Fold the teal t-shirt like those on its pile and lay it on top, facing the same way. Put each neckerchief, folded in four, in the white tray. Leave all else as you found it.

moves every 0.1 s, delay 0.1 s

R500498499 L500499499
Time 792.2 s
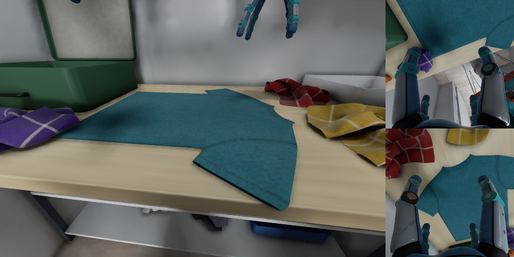C528 R546488353500600500404500473126t500427623i572500623m500572623r428500623e602446308 L461479303500600500596500527126t500573623i573500623m500427623r427500623e400436265 E484529

R500497499 L500497499
R500494499e500498500 L500494499e500498501
R500490499e500494500 L501490499e500495501
R501486499e500490499 L501486498e501492501
R501482498e500486499 L500482498e501488500
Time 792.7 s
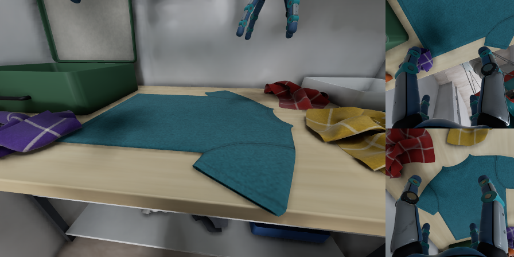C528 R546488353500600500404500473126t500427623i572500623m500572623r428500623e602448308 L461479302500600500596500527126t500573623i573500623m500427623r427500623e400438265 E484529

R500479499e499483499 L500479499e501484499
R500475499e499481499 L500476499e502482499
R500474499e499481499 L500474499e502481499
R500475499e499480499 L500475499e502481499
R500478499e499481499 L501478499e501482499
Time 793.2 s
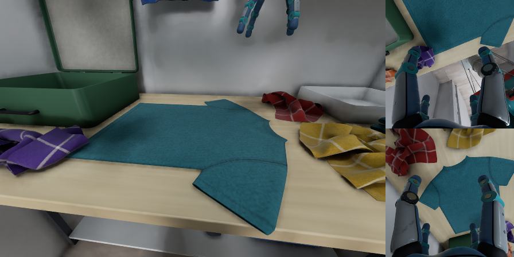C528 R546486353500600500404500473126t500427623i572500623m500572623r428500623e601449308 L461478303500600500596500527126t500573623i573500623m500427623r427500623e400440265 E484529

R500480499e500482499 L501480499e501482499
R500479499e500481499 L500479499e501482499
R501478499e500481499 L500478499e501482499
R501479499e500482499 L500479499e501482499
R500480499e500483499 L500480499e500483500
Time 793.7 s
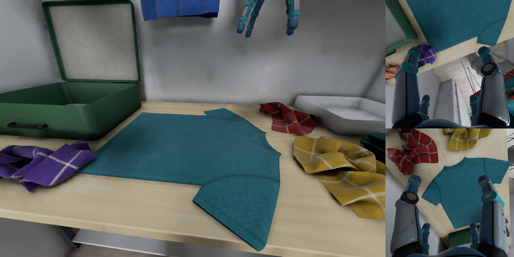C528 R546486353500600500404500473126t500427623i572500623m500572623r428500623e601449307 L461478303500600500596500527126t500573623i573500623m500427623r427500623e401440265 E484529

R500479499e500481500 L500479499e500482500
R500477499e500479499 L500477499e501479499
R500478499e499480499 L500478499e501480499
R500481499e500483500 L501482499e500484500
R500480500e500482500 L501480499e500482500
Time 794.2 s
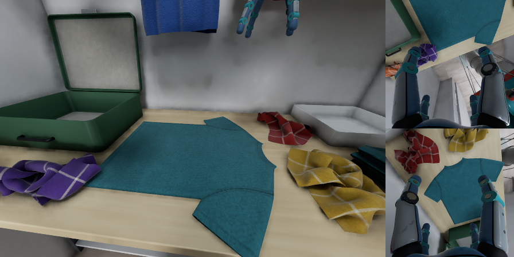C528 R546487353500600500404500473126t500427623i572500623m500572623r428500623e600450307 L461478303500600500596500527126t500573623i573500623m500427623r427500623e401441265 E484529

R500478499e500480500 L500477499e500480500
R501476499e500479499 L500476499e500479500
R501476499e500479499 L501477499e501480500
R500479499e500481500 L501479499e500482500
R500479499e500481500 L500479499e500481500
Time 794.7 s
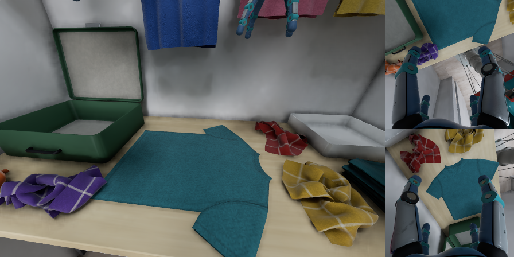C528 R546487353500600500404500473126t500427623i572500623m500572623r428500623e600451307 L461479303500600500596500527126t500573623i573500623m500427623r427500623e402442265 E484529

R500478499e500480500 L500479499e500481500
R500477499e500480500 L500477499e500481500
R501477499e500480500 L501476499e500480500
R501477499e500480500 L500477499e500480500
R500478499e500480500 L500479499e500481500
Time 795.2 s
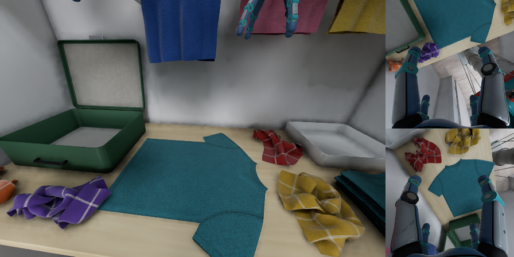C528 R546488353500600499404500473126t500427623i572500623m500572623r428500623e600452307 L461479303500600500596500527126t500573623i573500623m500427623r427500623e402443265 E484529

R500479499e500481500 L500479499e500482500
R500480499e500482500 L500480499e500483501
R500480499e500482500 L500480499e500483501
R500481498e500483500 L501481498e499483501
R500484498e501484501 L500484498e499485501
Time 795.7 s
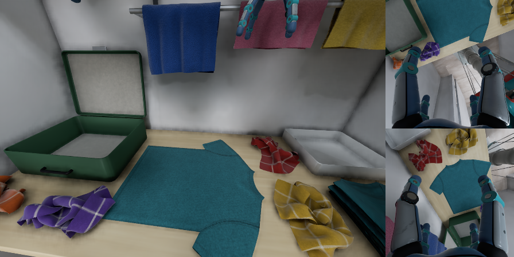C528 R546488353500600500404500473126t500427623i572500623m500572623r428500623e599452307 L461479303500600500596500527126t500573623i573500623m500427623r427500623e402444265 E484529

R500488499e501489501 L500489499e499489501
R500493499e501495500 L501493499
hold
hold
hold
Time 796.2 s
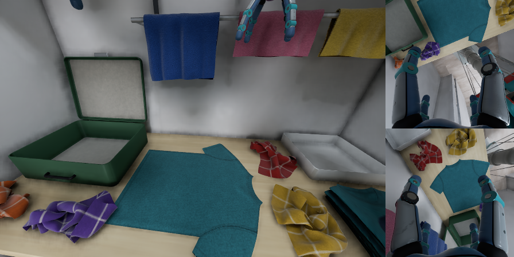C528 R546490353500600500404500473126t500427623i572500623m500572623r428500623e600453307 L461481303500600500596500527126t500573623i573500623m500427623r427500623e401445265 E484529

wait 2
L500498499 E496503
E476518
E446540
E418561
E405571
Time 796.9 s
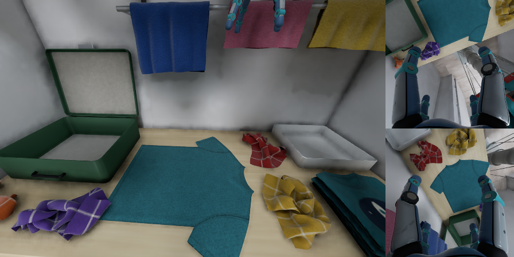C532 R535488357500600500407500464126t500427623i572500623m500572623r428500623e592451316 L454479300500600500594500535126t500573623i573500623m500427623r427500623e398443257 E479532

E412565
E439545
hold
hold
hold
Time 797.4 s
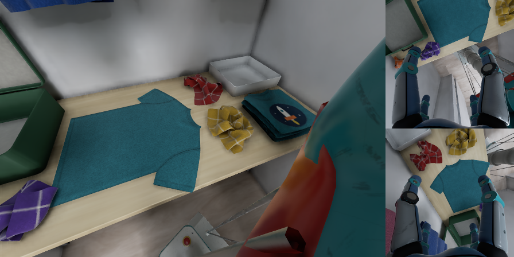C549 R481482363500600500428500431126t500427623i572500623m500572623r428500623e550445348 L429473279500600500573500569126t500573623i573500623m500427623r427500623e395437218 E456549

hold
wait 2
E501500
E512499
E537497
E569494
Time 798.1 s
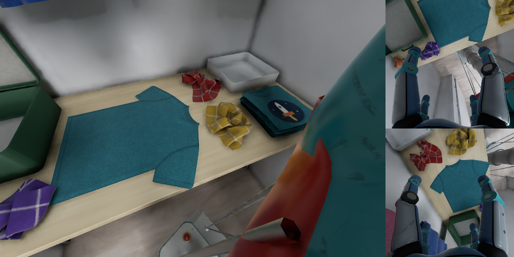C550 R483482364500600500427500432126t500427623i572500623m500572623r428500623e552445348 L430473280500600500573500568126t500573623i573500623m500427623r427500623e395437219 E456550

E600492
E625490
E640489
E643489
E633490
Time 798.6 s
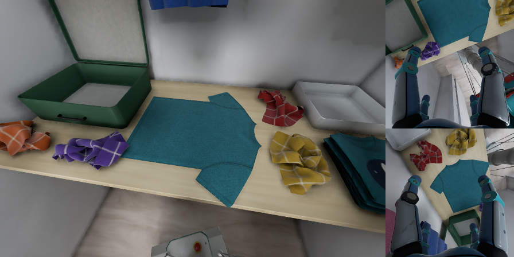C547 R561483350500600500401500485126t500427623i572500623m500572623r428500623e609446298 L470474311500600500599500515126t500573623i573500623m500427623r427500623e407438280 E491547

E611492
E580494
hold
hold
hold
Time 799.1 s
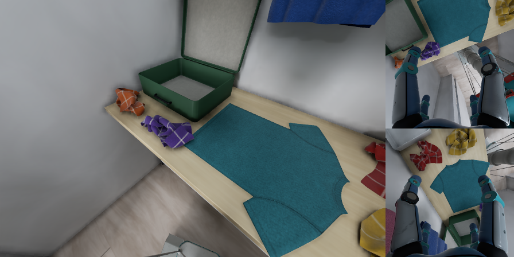C545 R610483306500600499406500533126t500427623i572500623m500572623r428500623e628446238 L512474315500600500594500466126t500573623i573500623m500427623r427500623e442438318 E519545

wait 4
Ri501500500r499500500
Ri506500498r494500498
Ri512500494r488500494
Ri518500489r482500489
Ri516500489r484500489
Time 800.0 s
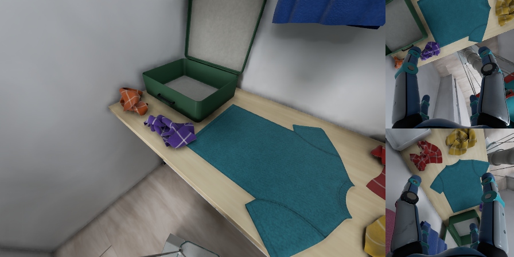C545 R611483305500600499406500534126t500427623i580500620m500572623r420500620e628446236 L513474315500600500594500465126t500573623i573500623m500427623r427500623e443438319 E520545

Ri512500491r488500491
Ri507500494r493500494
hold
hold
hold
Li505500498r495500498
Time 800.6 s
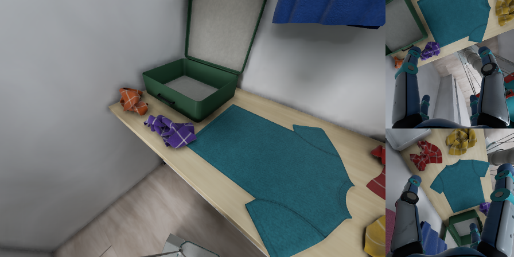C545 R611483305500600499406500534126t500427623i596500609m500572623r404500609e628446236 L513474315500600500594500465126t500573623i573500623m500427623r427500623e443438319 E520545

Li512500494r488500494
Li516500491r484500491
hold
Li511500492r489500492
Li509500493r491500493
hold
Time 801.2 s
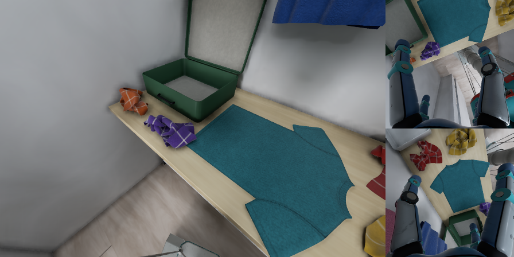C545 R611483305500600499406500534126t500427623i596500608m500572623r404500608e628446236 L513474315500600500594500465126t500573623i589500614m500427623r411500614e443438319 E520545

hold
R500499499
R500502499e500506500 L499503499i501500499r499500499e501507501
R500508499e500512500 L499509499e501514501
R499515499e500518501 L500515499e501519501
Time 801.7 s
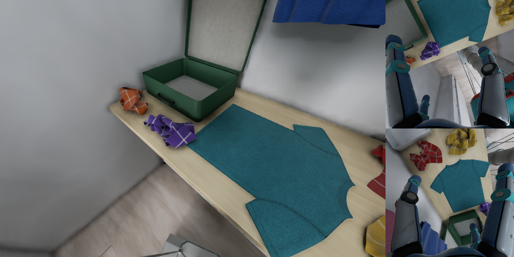C545 R612483305500600500406500534126t500427623i596500608m500572623r404500608e628446236 L513475315500600500594500465126t500573623i596500609m500427623r404500609e443438319 E520545

R499520499e501522500 L500519499e501522501
R500524499e501525500 L500524499e500525502
R500523499e501524500 L500523498e500524501
R499520499e500522500 L500519498e501522501
R499518498e500521500 L499518499e501521501
